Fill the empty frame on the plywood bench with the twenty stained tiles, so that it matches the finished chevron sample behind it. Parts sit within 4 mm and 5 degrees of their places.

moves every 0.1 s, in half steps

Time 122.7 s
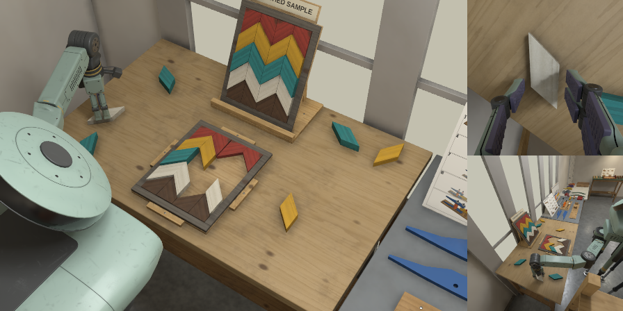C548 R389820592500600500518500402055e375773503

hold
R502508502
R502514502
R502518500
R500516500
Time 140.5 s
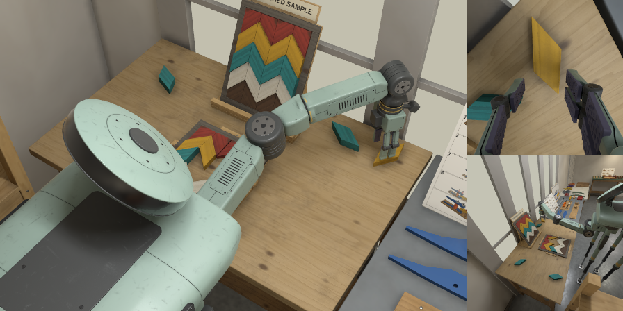C548 R597817542500600500528501404055e513773512

B513488500
hold
hold
hold
hold
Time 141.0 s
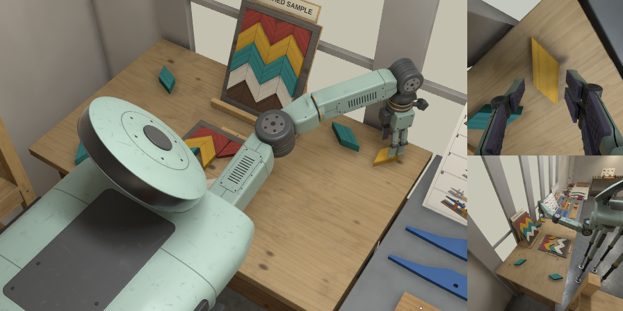C548 R601817543500600501528501404055e518773513

hold
hold
hold
R498508498
R496518496
R496524498
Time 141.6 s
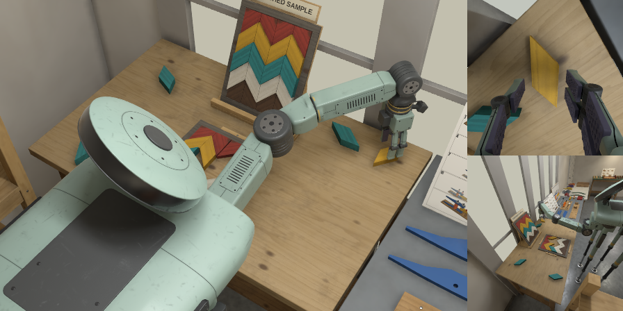C548 R600819543500600501528501404055e517774513

R498526500
R500524500
R500520500
R500514500
R500510500
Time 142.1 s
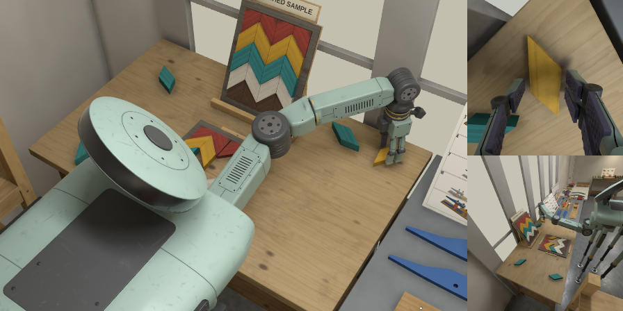C548 R600824543500600501528501404055e515777515

hold
hold
R500498500498500500483
hold
hold
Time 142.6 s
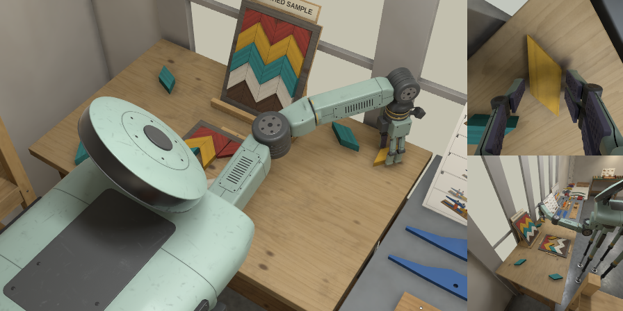C548 R600824543500600500528500404055e515777515

hold
hold
hold
hold
hold
